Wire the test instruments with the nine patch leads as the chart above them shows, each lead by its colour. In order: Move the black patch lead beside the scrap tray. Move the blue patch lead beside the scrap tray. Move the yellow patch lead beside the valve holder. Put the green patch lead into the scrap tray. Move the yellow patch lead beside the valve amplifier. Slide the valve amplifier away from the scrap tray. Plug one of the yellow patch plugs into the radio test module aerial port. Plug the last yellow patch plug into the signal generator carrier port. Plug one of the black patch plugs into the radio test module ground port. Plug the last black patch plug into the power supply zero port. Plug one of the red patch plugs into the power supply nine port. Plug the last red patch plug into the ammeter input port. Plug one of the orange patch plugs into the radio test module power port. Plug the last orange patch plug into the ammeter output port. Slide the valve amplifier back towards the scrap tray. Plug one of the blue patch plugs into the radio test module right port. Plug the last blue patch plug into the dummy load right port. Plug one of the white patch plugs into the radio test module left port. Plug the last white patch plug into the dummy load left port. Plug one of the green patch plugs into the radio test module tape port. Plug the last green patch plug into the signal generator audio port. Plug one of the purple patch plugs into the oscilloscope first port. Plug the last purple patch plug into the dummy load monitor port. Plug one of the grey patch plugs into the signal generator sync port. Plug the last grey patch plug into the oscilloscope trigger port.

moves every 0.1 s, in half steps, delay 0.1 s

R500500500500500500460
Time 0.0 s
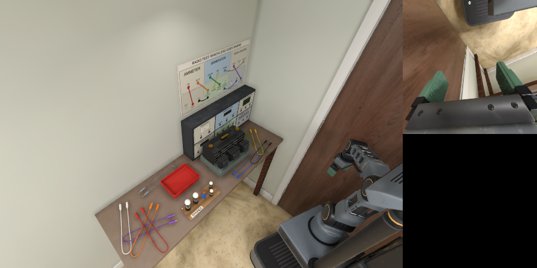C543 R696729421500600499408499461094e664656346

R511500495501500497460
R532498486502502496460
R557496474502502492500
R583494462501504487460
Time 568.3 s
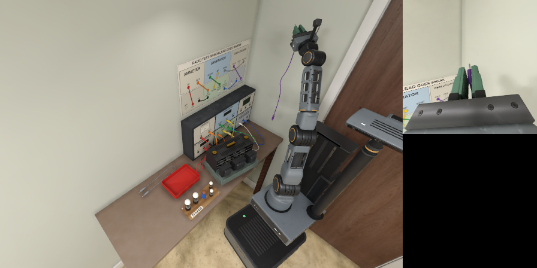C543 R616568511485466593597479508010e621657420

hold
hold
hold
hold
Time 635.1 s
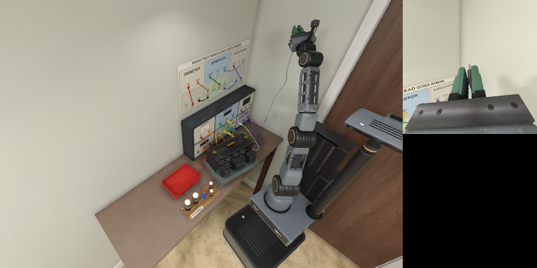C543 R614568510488465593598480505010e618657417

hold
hold
hold
hold
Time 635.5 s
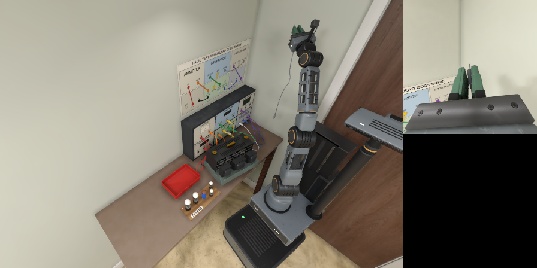C543 R614568510488465593598480505010e618657417

hold
hold
hold
hold
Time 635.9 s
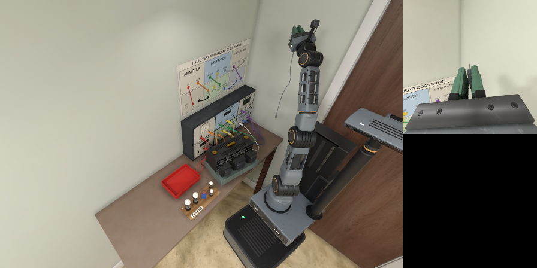C543 R614568510488465593598480505010e618657417

hold
hold
hold
hold
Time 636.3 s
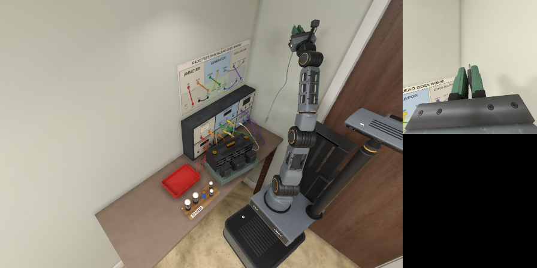C543 R614568510488465593598480505010e618657417

hold
hold
hold
hold
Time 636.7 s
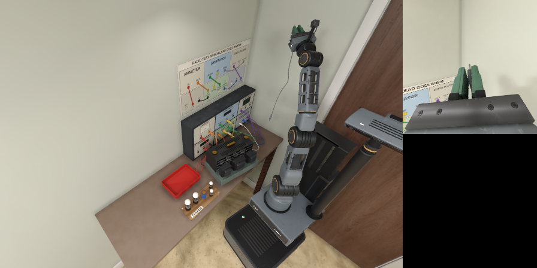C543 R614568510488465593598480505010e618657417

hold
hold
hold
hold
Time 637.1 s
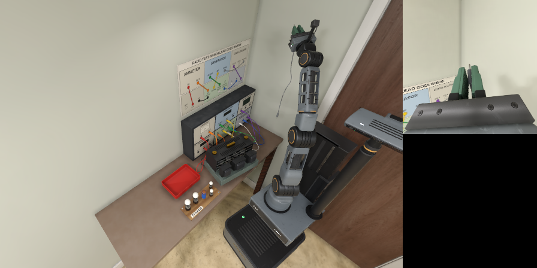C543 R614568510488465593598480505010e618657417

hold
hold
hold
hold
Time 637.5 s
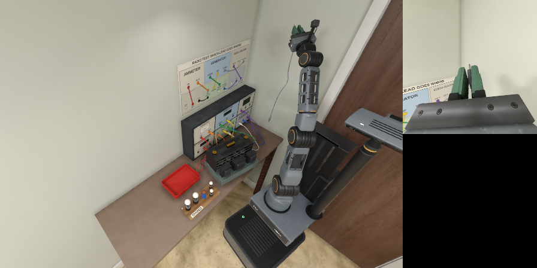C543 R614568510488465593598480505010e618657417

hold
hold
hold
hold
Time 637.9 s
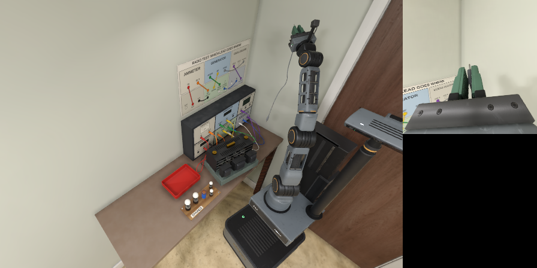C543 R614568510488465593598480505010e618657417

hold
hold
hold
hold
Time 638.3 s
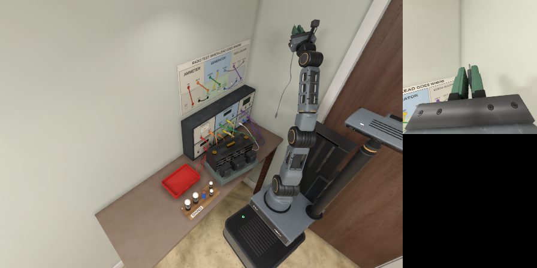C543 R614568510488465593598480505010e618657417

hold
hold
hold
hold
